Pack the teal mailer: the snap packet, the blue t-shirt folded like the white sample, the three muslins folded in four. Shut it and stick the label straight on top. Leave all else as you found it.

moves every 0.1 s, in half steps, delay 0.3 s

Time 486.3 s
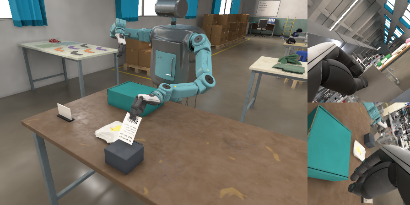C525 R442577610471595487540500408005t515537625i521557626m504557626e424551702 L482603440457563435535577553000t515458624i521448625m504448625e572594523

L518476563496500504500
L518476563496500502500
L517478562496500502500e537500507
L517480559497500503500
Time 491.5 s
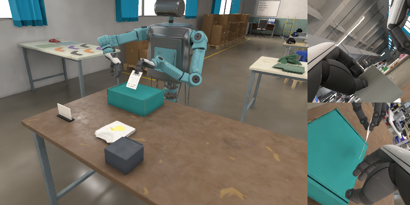C525 R439603575491599489577500436030t515525625i521569626m504570626e420564663 L475594566454557432532582548000t515458624i521448625m504448625e572616602

hold
R500500500 L500502500
R503504498 L501514502e508500497
R508510495502500499500 L502530503
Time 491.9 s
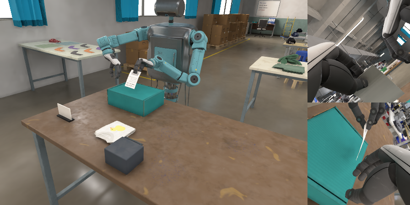C525 R439603574491599489578500437030t515525625i521569626m504570626e421565662 L474594567454557432532582548000t515459624i521448625m504448625e571616603

R510512493 L504536502
R512512492502500499500 L503536505
R515510490501498497500 L508532512
R520510487502496496500e512498485 L512526518
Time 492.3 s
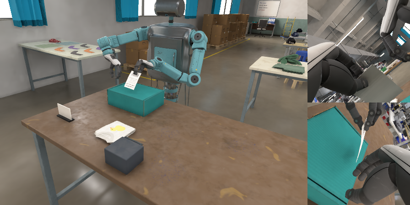C525 R440604574491599490577500437030t515525625i521569626m504570626e421565661 L474597568454557432532582548000t516459623i520448625m505449625e572617603

R525510486503496498500 L516524521502500499500
R526508485502496499500 L516526521503500498500
R524508485502496499500 L512530518505500497500
R524510485502494499500 L511530517507500496500
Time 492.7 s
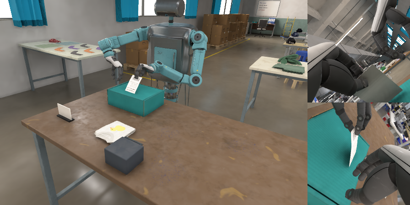C525 R443607572493599491578500438030t515525625i521569626m504570626e423566659 L476604570454557432532582547000t516459623i520448625m505449625e576619606

R525510486502494499500 L509530513508500495500e509502506
R525510486502496499500 L508530512508500495500e507502503
R525510486503496498500 L505528508507500493500
R522508486503496498500 L504526507507500493500
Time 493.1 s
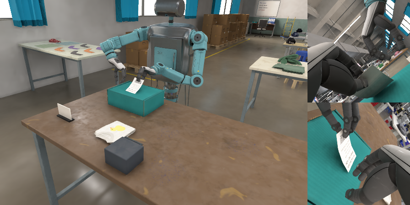C525 R449609568494600492581500441030t515525625i521569626m504570626e427566654 L478610574455561434534580550000t516459623i520448625m505449625e579621609

R513504491 L502516503505500497500
hold
hold
hold
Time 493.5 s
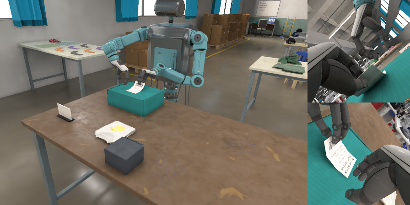C525 R454611566496600494582500443030t515525625i521569626m504570626e431566650 L480616576458566438537575555000t516459623i520448625m505449625e580621610

hold
hold
R519508492t500501500i500499500m500498500
R539516487
R548520483502500499500
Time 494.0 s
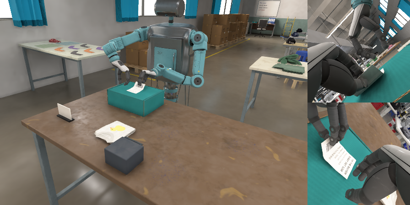C525 R454611565496600494583500444030t515525625i521569626m504570626e432566649 L480617576458567438538574555000t516459623i520448625m505449625e580621611

R546518482
R547518484
R544518483
R527520490500500500500
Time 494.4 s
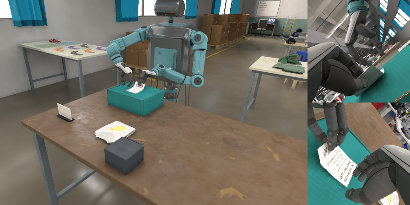C525 R461613563496600495583500444028t515525625i521568626m504568626e435568647 L480617576458567438538574555000t516459623i520448625m505449625e580621611

R509520496
R500522500
R500520500
R500512500
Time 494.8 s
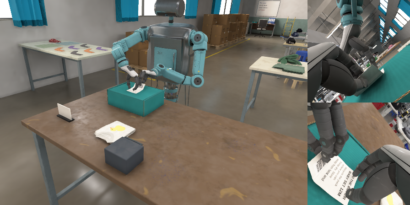C525 R469617560497600495583500444028t515526625i521568626m504568626e440570644 L480617576458567438538574555000t516459623i520448625m505449625e580621611

hold
hold
L500500500t501494498i500505498m500503498
L501498502t500499500i500500501m500501500
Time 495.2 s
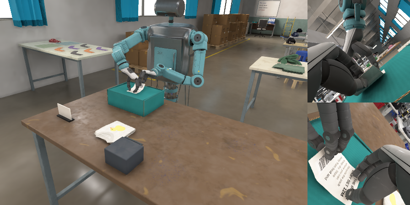C525 R469620560497600495582500443028t515525625i521568626m504568626e441571643 L480617576458567438538574555000t516459623i520449625m505449625e580621611

L504496507t500501500i500499500m500499500
Rt501501499 L508494512t500502500i500498500m500498500
L510492512t500502500i500498499m500498500
R498506501 L511490517t500502500i500497500m500497500
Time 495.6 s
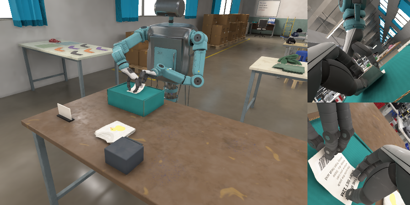C525 R469620560497600495582500443028t515525625i521568626m504568626e441571643 L480617576458567438538574555000t516460624i520448625m505448625e581621611

L516488521502500499500t500507500i500493500m500492500
L521484525t500509500i500493501m500492500
Rt500500501 L525482527502500499500t500509500i501494500m499494500
L525484524t500507500
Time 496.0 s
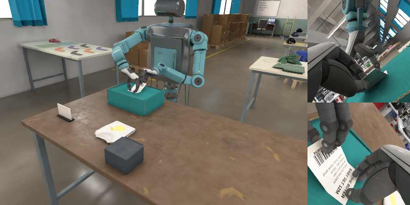C525 R469621560497600495583500444026t516526624i521567625m504568626e441571643 L482615579458567438538574555002t515463624i520446625m505446625e582622612

L514490515502500499500
L506498506
Rt499499500 Lt499500500
Ri499502500 Lt500499500
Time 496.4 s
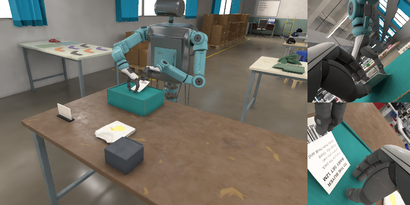C525 R469621560497600495583500444026t516526624i521567625m504568626e441571644 L487612584459568439538574556019t515472624i521439625m504438625e584623614

Rt499498500 Lt500498500
Lt500497500
L499500498e497496492
L498502497t500498500
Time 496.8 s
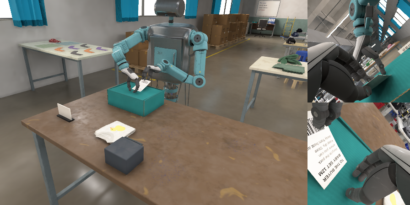C525 R469621560497600495582500443026t515527624i521567625m504568626e441571644 L488611585459568440538573557021t515474624i521438625m504438625e585623615

Ri501502500 Lt500498500
hold
Rt499498500
hold
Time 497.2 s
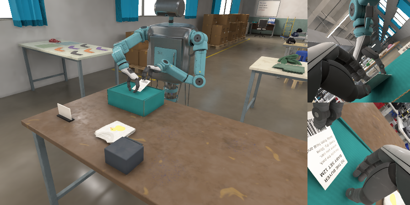C525 R469621560497600495583500444026t515526624i520568625m504568626e441571644 L487612585459568440538573556018t515471624i521438625m504438625e585622614

R497500502i500500501 L500500500t500501500i500503500m500505500
R495492503 L501502502
R493484504t500499500i500499500 L502504503i500503500m500505500
R492478503t500501500e491484501 L502504503i500503500m500505500
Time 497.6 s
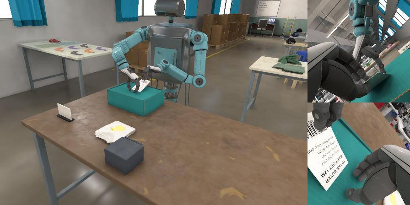C525 R469621560497600495582500443027t515526624i521569625m504568625e441571644 L487612585459568440538573556016t515470624i521438625m504438625e585622614

R489480505e488484503 Li500503500m500505500
R480484510 L501502502i500504500m500505500
R473486513 Li500504500m500504500
R471486514 Li500504500
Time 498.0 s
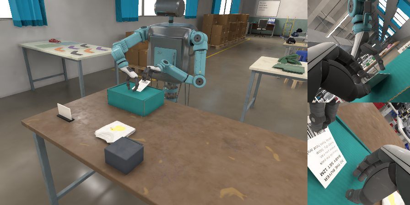C525 R468618561497600495583500444028t515525624i521568625m504568626e440570644 L488612585459568440538573556013t515471624i521441625m504444625e585622614

R473486513 Li500504500
R473488513 Lt500499500i500501500
R478490510 L500502500t500495499i500501499m500502499
R490496507 Lt501492498i499502498
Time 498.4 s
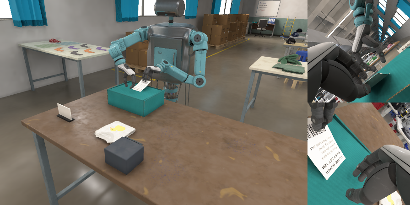C525 R463615563497600495582500443027t515526624i521568625m504568626e436568647 L488612586459568440538573556008t515471624i521446625m504449625e585622614

Lm500502499
R500500500 Lt500494499i500502499m500502499
hold
Lt500498500
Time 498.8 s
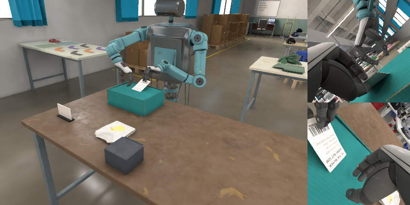C525 R459613565497600495583500444027t515526624i521568625m504568626e433568649 L488613586459568440538573557002t515467623i521449624m504451625e586622615

Lt500498500i500503500m500502500
hold
Lt500497499m500503499
Lt500495499i499503499
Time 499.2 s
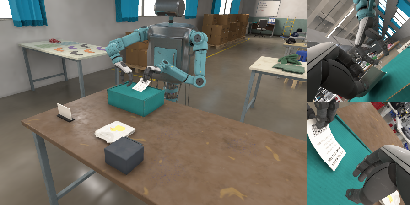C525 R459613565497600495583500444027t515526624i521568625m504568626e433567649 L488613586459568440538573557000t516463623i521449624m504451624e586623615

L496500498499500498500m501503499
L490500488
L483502480496500498500i500504499
L480504477496502498500
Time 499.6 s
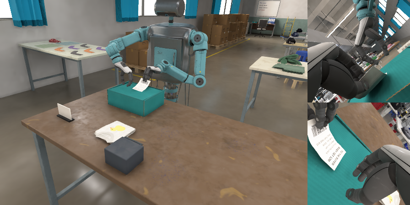C525 R459613565497600495583500444027t515526624i521568625m504568626e433567649 L488613586459568440538573556000t516464623i521450624m504453625e586622615

L480504477495502496500
L482502476t501494498m500503499
L480502477498502497500
L480504477498502497500
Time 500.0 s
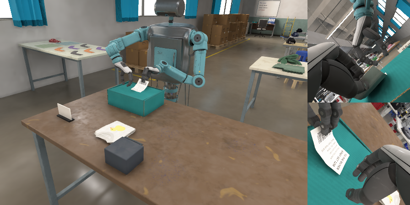C525 R459613565497600495583500444027t515526624i521568625m504568626e433567649 L485613582460568438540574555000t516464624i521451625m505453625e583622613

L484506482496502498500
L490510488
L495514492
L496514493e499498491
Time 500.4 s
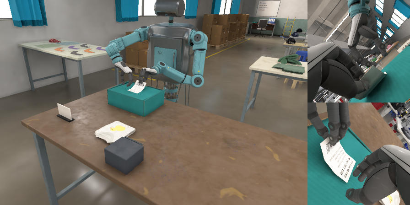C525 R459613565497600495583500444027t515526624i521568625m504568626e433567649 L481614577461567437542574553000t516464624i521451625m504453625e580621610

L497512495e499498491
Le501498497
R500500500
L500500500
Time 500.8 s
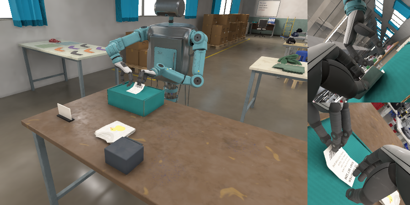C525 R459613565497600495583500444027t515526624i521568625m504568626e433568649 L479616575461567437543574552000t516464624i521451625m504453625e580620609

hold
R509504496
R531510489
R548516483
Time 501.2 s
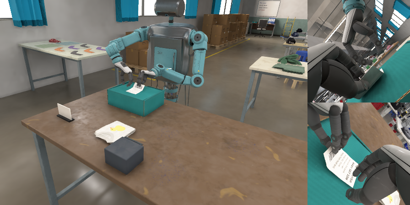C525 R459613565497600495583500444027t515526624i521568625m504568626e433568649 L479617575461567437543574552000t516464624i521451625m504453625e580620608

R555520481
R543520486
R523518495
R506516498
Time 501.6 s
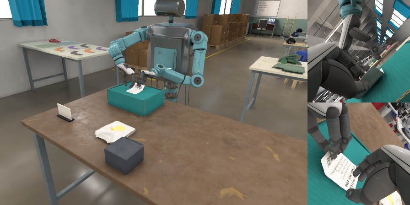C525 R464615563497600495583500444027t515526624i521568625m504568626e436569647 L479617574461567437543574552000t516464624i521451625m504453625e580620608

R499516498
R500516500
R500516500
R500514500
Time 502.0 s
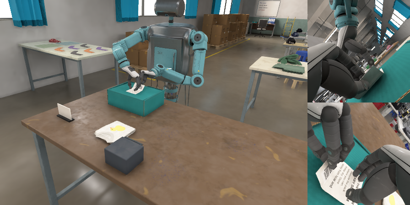C525 R470619561497600495583500444027t515526624i521568625m504568626e439571645 L479617574461567437543574552000t516464624i521451625m504453625e580620608

hold
hold
Rt500501500
hold
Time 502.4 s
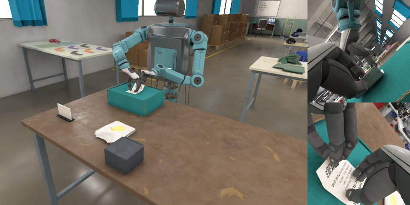C525 R470621561497600495582500443027t515525624i521568625m504568626e440572645 L479617575461567437543574551000t516464624i521451624m504453625e580620608

Ri500500501
hold
Lt500496499i500502499m500501499
Rt501501500 Lt500499500i500501500m500501500
Lt500501500i500499500m500499500
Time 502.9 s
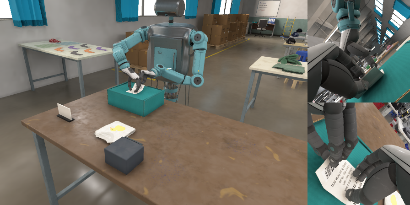C525 R471621561497600495582500443028t515525624i521568625m504568626e440572645 L479617575461567437543574551000t516464624i521451624m504453625e580620608

Ri500502500 Lt500502500i500498500m500498500
Lt500502500i500497500m500497500
Lt500503500i500496500m500497500
Lt499509500i500489501m500489500
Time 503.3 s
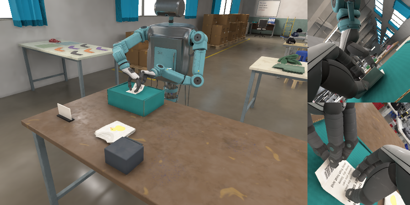C525 R471621561497600495583499444027t515526624i521567626m504568626e440572645 L479617575461567437543574551000t516464624i521451625m504453626e580620608

Ri500502501 Lt499510500i500489501m500486500
Lt498510500
Lt498507500m500494500
Lt497505500
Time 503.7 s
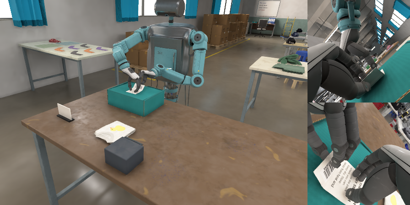C525 R471621561497600495583499444026t515526624i521567625m504568626e440572645 L479617575461567437543574551006t517468624i521446625m504448625e580620608

Li500499500
Lt497502500
Ri500503501 Lt497500500
Rt500500501i500503501
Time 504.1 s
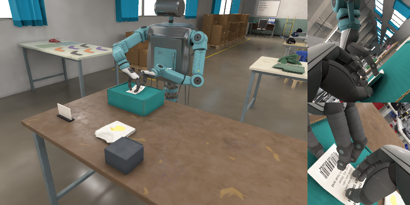C525 R471621561497600495583499444026t515526624i521567625m504568626e440572645 L479617574461567437543574551025t516477624i521437626m504437625e580620608

Ri500503500 Lt497499500
Lt500497500
Rt500499500i500503500 Lt501495500
Lt502494500
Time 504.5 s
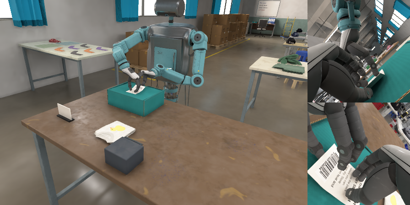C525 R471621561497600495583499444026t515526624i521567626m504568626e440572645 L479617575461567437543574551026t514478624i521437625m504437625e579620608

L501500502t501494500
Rt500498500 L504500507
Ri500501500 L508498512
L508498512
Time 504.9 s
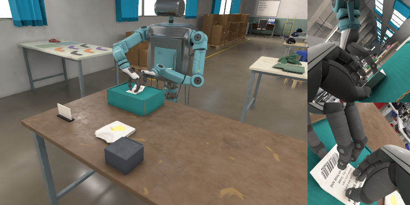C525 R471621561497600495582500443027t515527625i521569625m504568626e440572644 L479617575461567437543574552022t514474624i521437625m504437625e580620608

Ri499500500 L508500512
L508500512
L509498511
L509498511
